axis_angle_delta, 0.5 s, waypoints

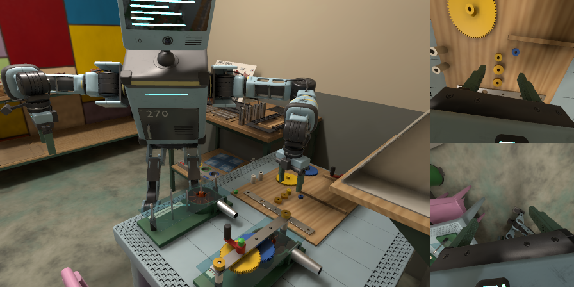R 393 -388 931, 1 0 -100, -81 -58 -1, 110. L 459 454 794, -4 6 -100, 86 51 -1, 69. Base. Camera 1263 96 1308, -91 9 -40, 9 100 2

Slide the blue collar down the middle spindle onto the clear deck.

right position: 0.0 0.0 0.0
left position: 0.0 4.9 -2.3; rotation: -0.22 -0.10 -0.97 18.4
base: 0.0 0.0 0.0
